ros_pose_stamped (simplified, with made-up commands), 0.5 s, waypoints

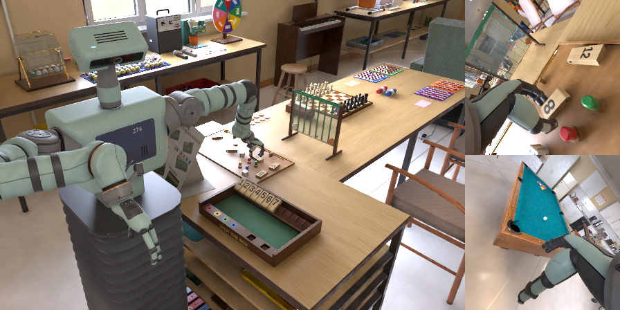R 433 -173 382, 0 0 -100, 100 0 0, 81, tips 13 -10 103, 20 89 104, 5 90 105. L -98 746 22, -10 1 -99, -16 -99 0, 37, tips 13 -15 104, 20 -64 105, 6 -64 105. Base. Camera 1020 -470 973, -63 60 -50, 68 73 1
right_pose: {position: {x: 0.4330, y: -0.1731, z: 0.3818}, orientation: {x: -0.707, y: -0.707, z: 0.001, w: 0.000}}
right_gripper: {position: 0.0806}
right_thumb: {thumb_x: 0.0126, thumb_y: -0.0104, thumb_z: 0.1033}
right_index: {index_x: 0.0199, index_y: 0.0889, index_z: 0.1043}
right_middle: {middle_x: 0.0053, middle_y: 0.0896, middle_z: 0.1053}
left_pose: {position: {x: -0.0976, y: 0.7464, z: 0.0224}, orientation: {x: -0.995, y: 0.082, z: 0.052, w: 0.002}}
left_gripper: {position: 0.0371}
left_thumb: {thumb_x: 0.0126, thumb_y: -0.0147, thumb_z: 0.1041}
left_index: {index_x: 0.0199, index_y: -0.0642, index_z: 0.1053}
left_middle: {middle_x: 0.0057, middle_y: -0.0645, middle_z: 0.1050}
base: {forward: 0.0000, left: 0.0000, turn_left: 0.000}

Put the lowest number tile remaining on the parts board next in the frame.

right_pose: {position: {x: 0.4331, y: -0.1730, z: 0.3816}, orientation: {x: -0.707, y: -0.707, z: 0.002, w: 0.001}}
right_thumb: {thumb_x: 0.0126, thumb_y: -0.0103, thumb_z: 0.1033}
right_index: {index_x: 0.0200, index_y: 0.0889, index_z: 0.1043}
right_middle: {middle_x: 0.0054, middle_y: 0.0896, middle_z: 0.1053}
left_pose: {position: {x: -0.0972, y: 0.7461, z: 0.0221}, orientation: {x: -0.995, y: 0.082, z: 0.053, w: 0.002}}
left_gripper: {position: 0.0263}
left_thumb: {thumb_x: 0.0126, thumb_y: -0.0197, thumb_z: 0.1041}
left_index: {index_x: 0.0199, index_y: -0.0581, index_z: 0.1053}
left_middle: {middle_x: 0.0057, middle_y: -0.0584, middle_z: 0.1050}
